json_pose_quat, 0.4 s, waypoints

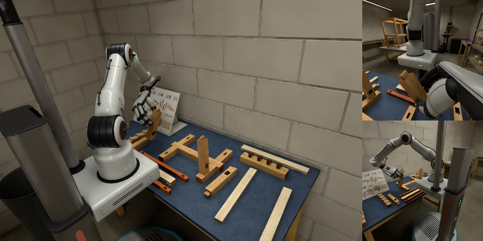R 411 217 228, -4 -61 -79, -99 -11 14, 30, tips 20 40 176, 33 92 178, 8 91 177, -14 61 79, -31 60 72. Base. Camera -212 -707 804, 59 65 -47, 70 -71 -10
{"arm": {"position": [0.411, 0.217, 0.228], "rotation": [0.260, 0.718, -0.616, 0.193], "gripper": 0.030, "thumb": [0.020, 0.040, 0.176], "index": [0.033, 0.092, 0.178], "middle": [0.008, 0.091, 0.177], "ring": [-0.014, 0.061, 0.079], "little": [-0.031, 0.060, 0.072]}, "base": [0.000, 0.000, 0.000]}

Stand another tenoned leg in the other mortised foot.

{"arm": {"rotation": [0.261, 0.718, -0.616, 0.194], "gripper": 0.015, "thumb": [0.024, 0.074, 0.165], "index": [0.031, 0.073, 0.172], "middle": [0.009, 0.076, 0.171]}, "base": [0.010, -0.022, 0.017]}
